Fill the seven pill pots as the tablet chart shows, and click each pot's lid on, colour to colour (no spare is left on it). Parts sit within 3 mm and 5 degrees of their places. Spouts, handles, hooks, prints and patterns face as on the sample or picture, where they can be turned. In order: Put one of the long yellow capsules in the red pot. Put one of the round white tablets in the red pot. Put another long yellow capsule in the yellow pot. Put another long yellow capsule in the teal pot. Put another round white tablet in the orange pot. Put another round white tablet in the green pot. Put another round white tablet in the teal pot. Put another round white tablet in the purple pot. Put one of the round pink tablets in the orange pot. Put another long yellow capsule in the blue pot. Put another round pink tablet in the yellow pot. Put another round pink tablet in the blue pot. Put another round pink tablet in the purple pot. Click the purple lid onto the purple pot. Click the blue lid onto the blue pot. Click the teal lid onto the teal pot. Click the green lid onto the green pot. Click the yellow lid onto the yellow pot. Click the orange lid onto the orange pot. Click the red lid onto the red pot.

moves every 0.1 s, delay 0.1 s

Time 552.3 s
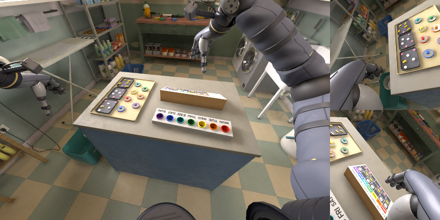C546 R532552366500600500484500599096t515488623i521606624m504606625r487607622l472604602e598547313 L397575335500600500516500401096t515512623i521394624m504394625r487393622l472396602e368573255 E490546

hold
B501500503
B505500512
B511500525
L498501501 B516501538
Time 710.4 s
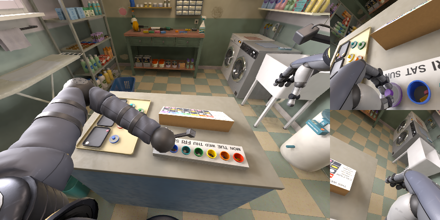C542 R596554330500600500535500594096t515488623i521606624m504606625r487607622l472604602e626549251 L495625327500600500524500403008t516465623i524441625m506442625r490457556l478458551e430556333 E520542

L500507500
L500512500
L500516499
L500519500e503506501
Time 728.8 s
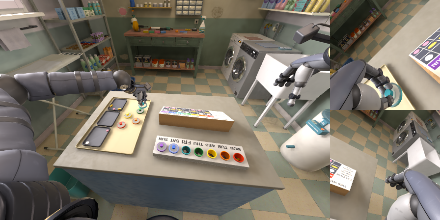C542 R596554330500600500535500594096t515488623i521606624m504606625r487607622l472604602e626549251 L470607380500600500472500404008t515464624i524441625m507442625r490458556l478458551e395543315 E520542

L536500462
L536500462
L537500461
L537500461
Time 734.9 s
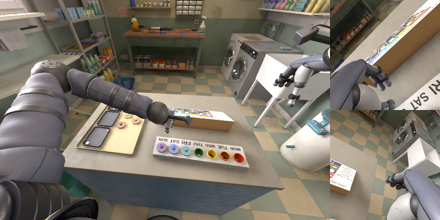C542 R596554330500600500535500594096t515488623i521606624m504606625r487607622l472604602e626549251 L501616349500600500472500404024t515473624i524434625m506433625r490460565l479462558e414541327 E520542

L465500539
L465500539l500499501
L466500539500500500500l500500501
L466500539
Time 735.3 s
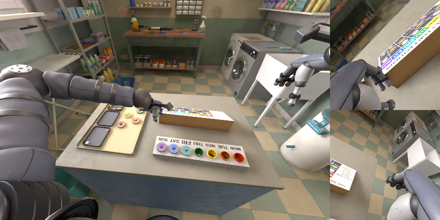C542 R596554330500600500535500594096t515488623i521606624m504606625r487607622l472604602e626549251 L487615364500600500471500404024t515473624i524434625m506434625r490460566l479461559e405542322 E520542

L465500540e487501491
L465500539e490501493
L466500539500501500500e493501495
L467502538e497502498
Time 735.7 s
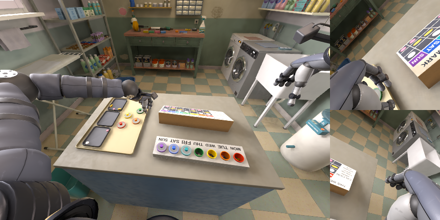C542 R596554330500600500535500594096t515488623i521606624m504606625r487607622l472604602e626549251 L471616383500600500471500404024t515473624i524434625m506434625r490460566l478461560e398544318 E520542

L470507535
L474515529
L484520518
L494521507
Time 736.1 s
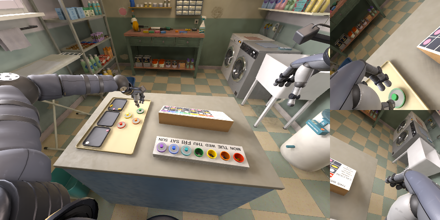C542 R596554330500600500535500594096t515488623i521606624m504606625r487607622l472604602e626549251 L459619396500600499470499405024t515473624i524434625m506434625r490460566l478461560e398546318 E520542

L500513501
L501504499501500500500
hold
hold
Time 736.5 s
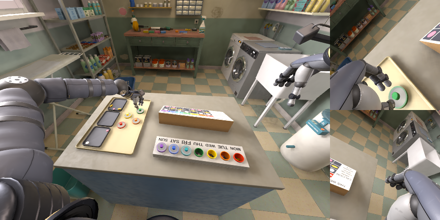C542 R596554330500600500535500594096t515488623i521606624m504606625r487607622l472604602e626549251 L458625398500600500470500405024t515473624i524434625m506434625r490460566l478461560e399548319 E520542

L500509500
L501517501
L501518501
L500514500e504503503
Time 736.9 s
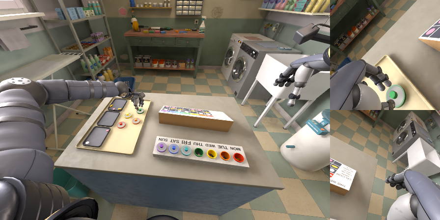C542 R596554330500600500535500594096t515488623i521606624m504606625r487607622l472604602e626549251 L458629398500600500470500405024t515473624i524434625m506434625r490460566l478461560e400550320 E520542

L500507499e503499502
hold
hold
L500501500t501500500
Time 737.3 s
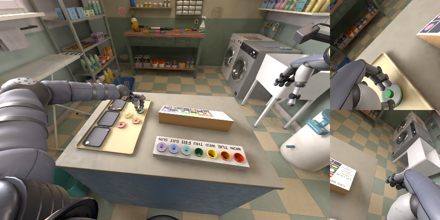C542 R596554330500600500535500594096t515488623i521606624m504606625r487607622l472604602e626549251 L458632398500600500470500405024t515473624i524434625m506434625r490460566l478461560e401550321 E520542

Lt501496500i499504500m500504500
Lt500495500i499505500m500505500
Li500505500m500505500
Lt500495500i500505500m500505500
Lt500495500i500505500m500505500
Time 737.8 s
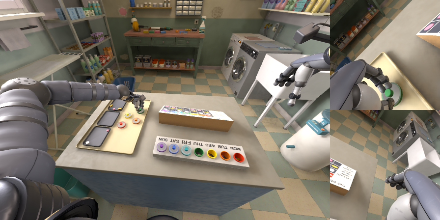C542 R596554330500600500535500594096t515488623i521606624m504606625r487607622l472604602e626549252 L458632398500600500470500405016t515469624i524438626m506438625r490460566l478461560e401550321 E520542

Li500501500m500505500
Lt500494500m500505500
Lt500499500
Lt501495498i499505498m500502498
Lt501490496i499507498m500504497r500500497l500499498
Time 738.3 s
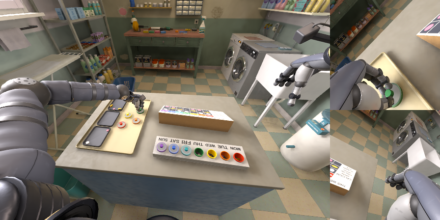C542 R596554330500600500535500594096t515488623i521606624m504606625r487607622l472604602e626549252 L458632398500600500470500405010t515467625i524439626m506443626r490460566l478461560e401550321 E520542

Lt501487496i499508498m500505497l501500497
Lr500500497l501499497
Lr500500497l501499497
L500498500r500500497
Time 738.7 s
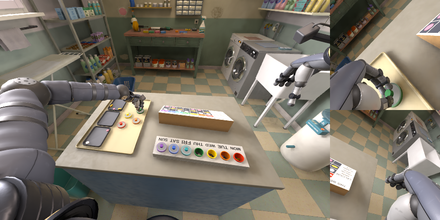C542 R596554330500600500535500594096t515488623i521606624m504606625r487607622l472604602e626549252 L458632398500600500470500405008t514465624i524442626m506443625r490460563l479460556e401550321 E520542

L500493500r500500497l500500498
L500483501r500500497l500500498
L500473500
L501461498t502489496r500499497l500499498
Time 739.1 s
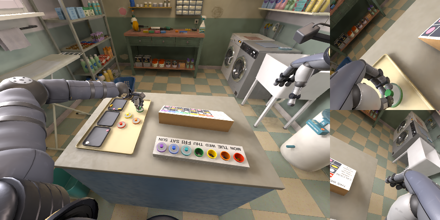C542 R596554330500600500535500594096t515488623i521606624m504606625r487607622l472604602e626549251 L458627398500600500470500405008t514465624i524441626m506443625r490460559l479460554e400549320 E520542

L504455496
L515459486500501500500e496482494
L525468476r500499499l500499498e498485496
L533481468e501490499
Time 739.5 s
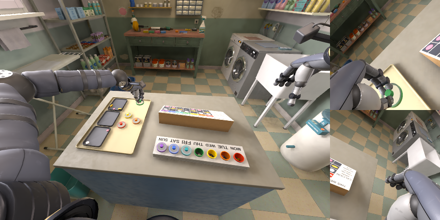C542 R596554330500600500535500594096t515488623i521606624m504606625r487607622l472604602e626549251 L464608392500600500469501405008t515465624i524441626m506443625r490459557l478459552e397541317 E520542

L537494464499501500500e506492503
L539500463r499499499
L539500463500501500500
L539500463500501500500
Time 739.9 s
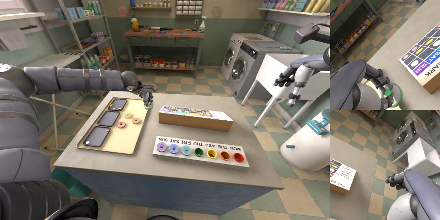C542 R596554330500600500535500594096t515488623i521606624m504606625r487607622l472604602e626549251 L480607376500600500468501405008t515465624i524441626m506443625r490458556l478458551e401539319 E520542

L539500462
L539500462500502500500e524492513
L538501463e527490513
L538500463e532492514
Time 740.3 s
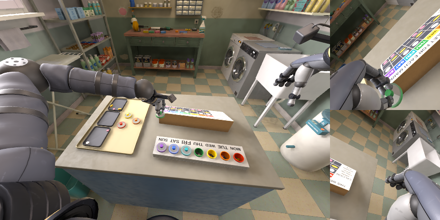C542 R596554330500600500535500594096t515488623i521606624m504606625r487607622l472604602e626549251 L495607362500600501466501406008t515465624i524441626m506443625r490458556l478458551e408537323 E520542

L539500463499501500500e536494514
L539500463e539493513
L538500463499501500500
L539499462
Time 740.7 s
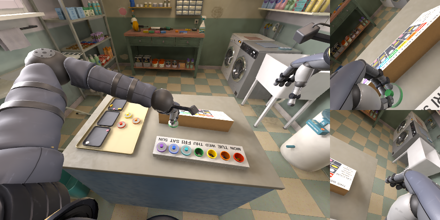C542 R596554330500600500535500594096t515488623i521606624m504606625r487607622l472604602e626549251 L512607346500600500465500406008t515465624i524441626m506443625r490458556l478458551e423534329 E520542

L539500462500501500500
L538501463500502500500e552496504
L537503464
L534509467
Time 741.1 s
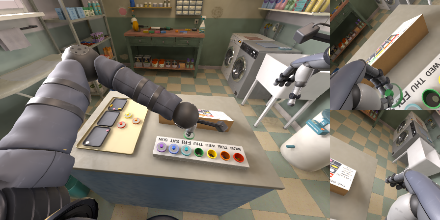C542 R596554330500600500535500594096t515488623i521606624m504606625r487607622l472604602e626549251 L528607329500600500463500407008t515465624i524441626m506443625r490458556l478458551e444532332 E520542

L528518473
L516523485
L505523495e512511501
L500514499
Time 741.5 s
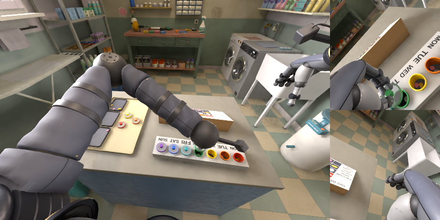C542 R595554330500600500535500594096t515488623i521606624m504606625r487607622l472604602e626549252 L538615320500600500463500407008t515465624i524441626m506443625r490458556l478458551e461537332 E520542

L499504500500501500500
hold
hold
L500507499
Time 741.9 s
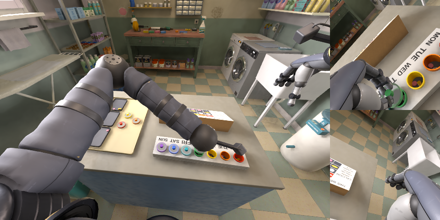C542 R596554330500600500535500594096t515488623i521606624m504606625r487607622l472604602e626549252 L538617320500600500462500407008t515465624i524441626m506443625r490458556l478458551e462538332 E520542

L500513499
L500513499
L500509500
L500507500
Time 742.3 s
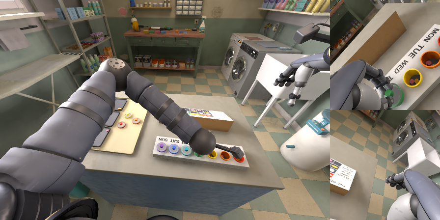C542 R596554330500600500535500594096t515488623i521606624m504606625r487607622l472604602e626549251 L538622319500600500462500407008t515465624i524441626m506443625r490458556l478458551e464541333 E520542

L500506500
L499505500t503489497i498507498r500499500
L499504500
hold
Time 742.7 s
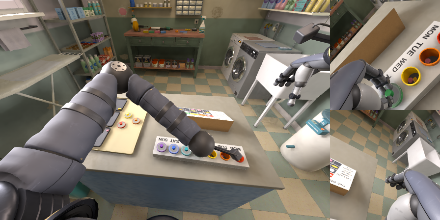C542 R596554330500600500535500594096t515488623i521606624m504606625r487607622l472604602e626549251 L538624320500600500462500407008t515465624i524442626m506444625r490457556l478458551e464543333 E520542

hold
L500507500
L500512500
L499516500t501488496
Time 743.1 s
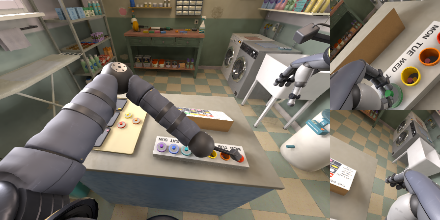C542 R596554331500600500535500594096t515488623i521606624m504606625r487607622l472604602e627549252 L539625320501600500462501407008t515466624i523442626m506444625r490457556l478458551e464544334 E520542

L500519500
L500520500
L499519500
L499513500e505502499
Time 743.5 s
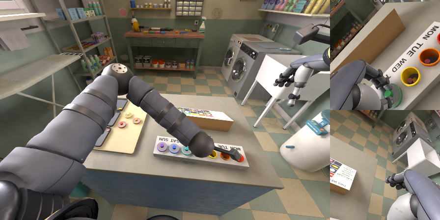C542 R596554331500600500535500594096t515488623i521606624m504606625r487607622l472604602e627549252 L539625321502600501463501407008t514466624i523442625m506444625r490457556l478458551e465545334 E520542

L499506500
L499501500
L499497500
hold
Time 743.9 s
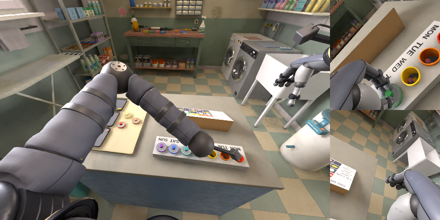C542 R596554330500600500535500594096t515488623i521606624m504606625r487607622l472604602e626549251 L538624320500600500463500407008t514466624i523442626m506444625r490457556l478458551e464543333 E520542

hold
L500498499
hold
hold
hold
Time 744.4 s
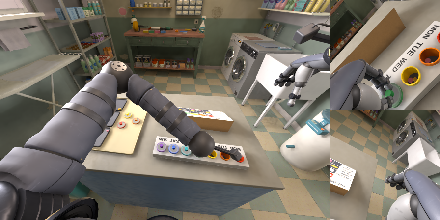C542 R596554330500600500535500594096t515488623i521606624m504606625r487607622l472604602e626549251 L538624320500600500463500407008t515466624i524442626m506444625r490457556l478458551e464543333 E520542

L500498500t501491498i499505498m500504498
L500497500t500497499i500502499m500501499
L500497500t500501500i500499500m500499500
L499495500t500502500i500498500m500498500
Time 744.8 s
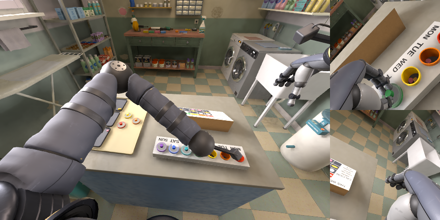C542 R596554330500600500535500594096t515488623i521606624m504606625r487607622l472604602e626549251 L538624320500600500463500407009t515466624i524441626m506443625r490457556l478458551e464543333 E520542

L496486502t500503500i499497500m500497500
L491479506t500505500i500493500m500493500r500500501l500500501
L477483515i500493500m500492500r500502503l500502504e469484501
L463490524i500496500r500503504l500501503
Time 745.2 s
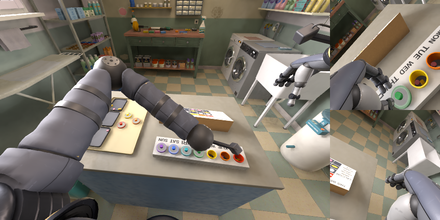C542 R596554330500600500535500594096t515488623i521606624m504606625r487607622l472604602e626549251 L535617322500600500462500407018t514470624i523436626m506438625r490457557l478458551e460539333 E520542

L456496529500499500500r500502507l500501504
L454499531e444497496
L454500531r500500504l501502504
L455499531r500500502l501502503
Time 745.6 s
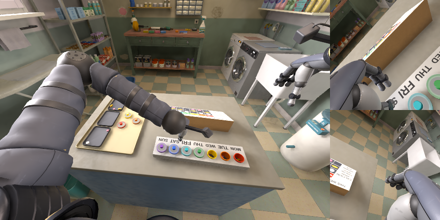C542 R596554330500600500535500594096t515488623i521606624m504606625r487607622l472604602e626549251 L514615336500600500463500407023t514472624i523434626m506434625r490460564l478460556e432536332 E520542

L455500531r500500502l501501503e446503485
L454500531e449502481
L454500531500499500500e454503479
L454501531l500500501e455513477
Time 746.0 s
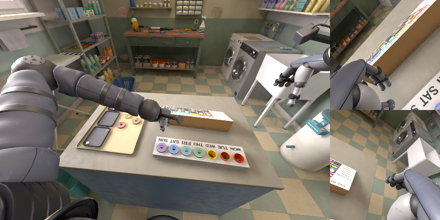C542 R596554330500600500535500594096t515488623i521606624m504606625r487607622l472604602e626549251 L497616348500600500463500407024t514472624i523434626m506434625r490460566l479461559e414537326 E520542

L455500531e458517476
L454501531e463513475
L454499531e469514476
L454499531e471515476
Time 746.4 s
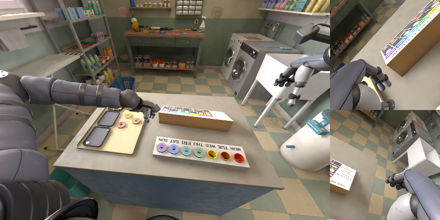C542 R596554330500600500535500594096t515488623i521606624m504606625r487607622l472604602e626549251 L475616364500600500464500407024t514472624i523434626m506434625r490460566l478461560e393544313 E520542

L454500531500499500500e479510480
L455500531
L455500531
L455501531
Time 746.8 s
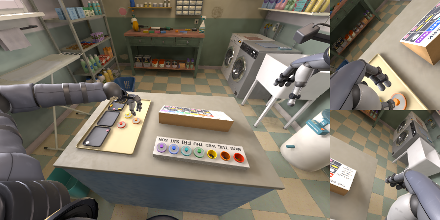C542 R596554330500600500535500594096t515488623i521606624m504606625r487607622l472604602e626549251 L457615376501600499465500406024t514472624i523434626m506434625r490460566l478461560e386547307 E520542

L458507529
L464514524
L478521515501499501500
L492522506
